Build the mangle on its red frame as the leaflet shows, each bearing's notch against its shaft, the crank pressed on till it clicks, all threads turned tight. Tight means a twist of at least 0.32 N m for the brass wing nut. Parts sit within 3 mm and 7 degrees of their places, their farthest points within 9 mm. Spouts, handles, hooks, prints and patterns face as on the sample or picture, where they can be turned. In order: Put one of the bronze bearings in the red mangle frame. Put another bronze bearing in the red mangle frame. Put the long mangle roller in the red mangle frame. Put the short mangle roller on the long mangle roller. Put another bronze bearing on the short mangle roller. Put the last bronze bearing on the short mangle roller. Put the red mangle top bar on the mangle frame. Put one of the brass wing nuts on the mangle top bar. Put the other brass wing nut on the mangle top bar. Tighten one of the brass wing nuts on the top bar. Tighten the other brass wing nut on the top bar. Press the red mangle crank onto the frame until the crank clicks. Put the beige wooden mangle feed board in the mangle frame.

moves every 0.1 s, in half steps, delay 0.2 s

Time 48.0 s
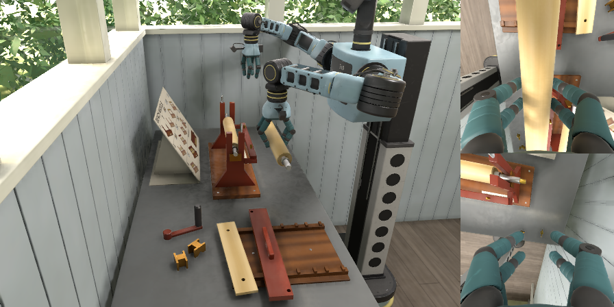C526 R524594647500600500474500596039t519472630i519528631m481528631r481472631e579560696 L535612511501600499400501491036t519526630i519474631m481474631r481526631e589560457

L444432613e415454592
L442438617e420460599
L442446617e425466609
L440456619e432474614
L439466621e439482621
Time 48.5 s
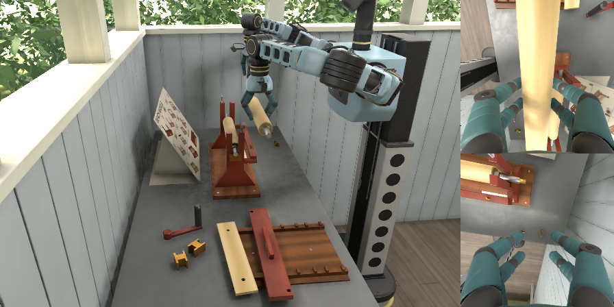C526 R524594647500600500474500596039t519472630i519528631m481528631r481472631e579560697 L523599534501600499400501491036t519526630i519474631m481474631r481526631e570549475

L439476623e443492629
L439486621e452500636
L444498613e462510631
L448510600e473518622
L462526575e480524593
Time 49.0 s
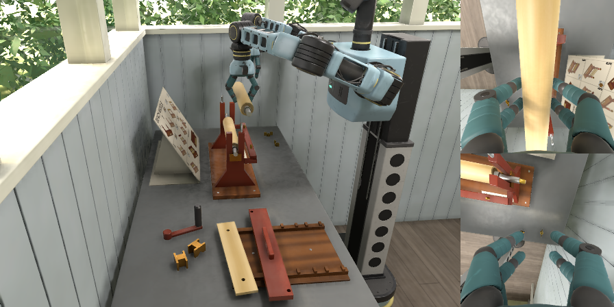C526 R524594647500600500474500596039t519472631i519528631m481528631r481472631e579560697 L510593560501600499400501491036t519526630i519474631m481474631r481526631e557546500

L475542549e486528560
L486546524e489526531
L493540509e493522513
L498524500e496514504
Le498506502
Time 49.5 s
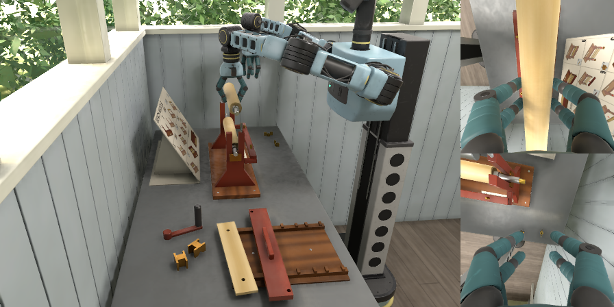C526 R524594647500600500474500596039t519472630i519528631m481528631r481472631e579560697 L503600576501600500400501491036t519526630i519474631m481474631r481526631e553550518

hold
hold
hold
hold
hold
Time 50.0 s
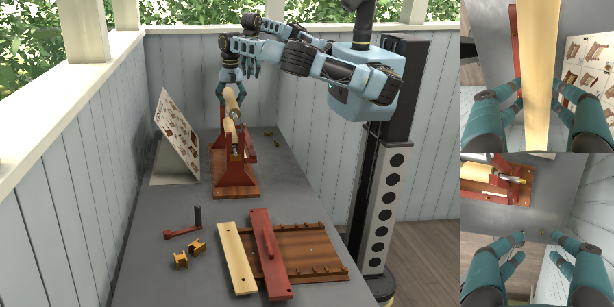C526 R524594647500600500474500596039t519472630i519528631m481528631r481472631e579560697 L502604576500600500400500491036t519526630i519474631m481474631r481526631e553552518

L506494495
L505494493
hold
hold
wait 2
L504506500
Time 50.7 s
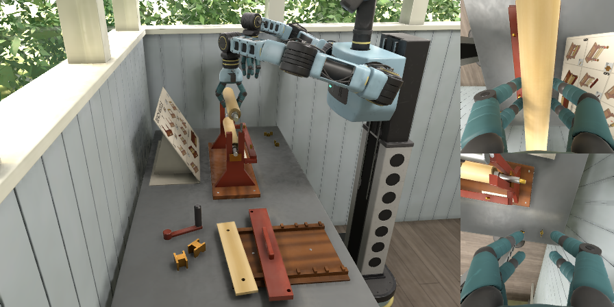C526 R524594647500600500474500596039t519472630i519528631m481528631r481472631e579560697 L502604575500600500400500491036t519526630i519474631m481474631r481526631e553552517

L504522500
L504546498
L504562498
L504570498
L504568498
L504552498
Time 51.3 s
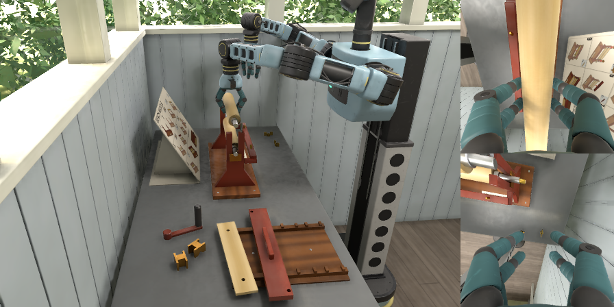C526 R524594647500600500474500596039t519472630i519528631m481528631r481472631e579560697 L502611576500600500400500491036t519526630i519474631m481474631r481526631e552555517

L504536498
L504522498
L504516500
hold
L504500498
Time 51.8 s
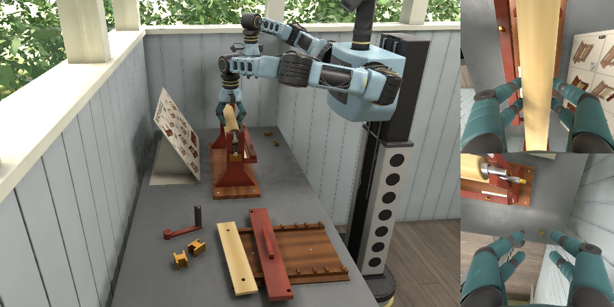C526 R524594647500600500474500596039t519472630i519528631m481528631r481472631e579560697 L502623576500600500400500491036t519526630i519474631m481474631r481526631e551560516

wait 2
L504498498t500488497i500522493m500522493r500479493
Lt500501500i500501500m500501500r500501500
Lt500502500i500498500m500498500r500502500
Lt500503500i500496500m500496500r500503500
Lt500506500i500493500m500493500r500507500
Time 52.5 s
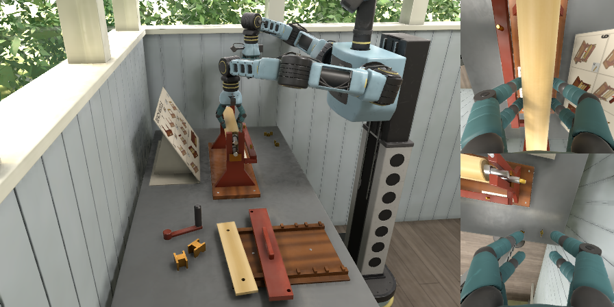C526 R524594647500600500474500596039t519472630i519528631m481528631r481472631e579560697 L502625576500600500400500491038t519527630i519473631m481473631r481527631e550561516

L502496498t500507501i500493500m500493500r500507500
L504486498t500504501i500495500m500495500r500505500
L504472500500502500500t500496500i500504500m500504500r500496500
L506452501500512500500t500491499i500514498m500514498r500486498
L509436505500524500500t500496500i500504500m500504500r500496500
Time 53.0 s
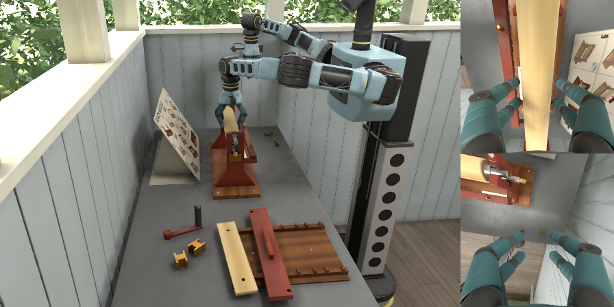C526 R524594647500600500474500596039t519472630i519528631m481528631r481472631e579560697 L502624576500600500400500491053t519535631i519465631m481465631r481534631e550561516

L513434513500544500500t500490498i500514497m500514497r500486497
L518444518500560500500t500501501i500497501m500498501r500503501
L522454522500572500500
L524462522500576500500i500494501m500494501
L524464522500578500500
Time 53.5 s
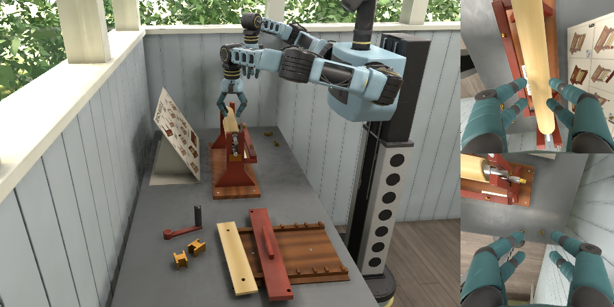C526 R524594647500600500474500596039t519472630i519528631m481528631r481472631e579560697 L504613578500600500401500512031t519525630i519477630m481477630r481523630e551556517

L525466523502578500500
L523468524502578500500
L522468522500574500500
L520474518500562500500
L515478512500548500500
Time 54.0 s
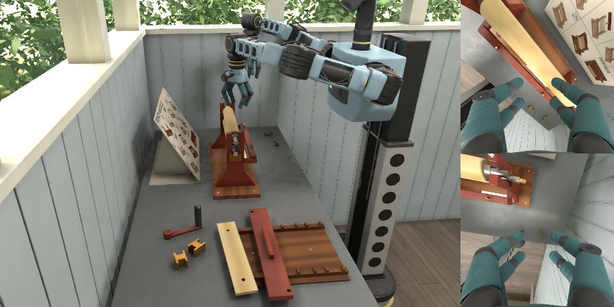C526 R524594647500600500474500596039t519472631i519528631m481528631r481472631e579560696 L508605583500600500423500564041t519529631i519471631m481471631r481529631e552554520

L511486507500530500500
hold
hold
hold
hold
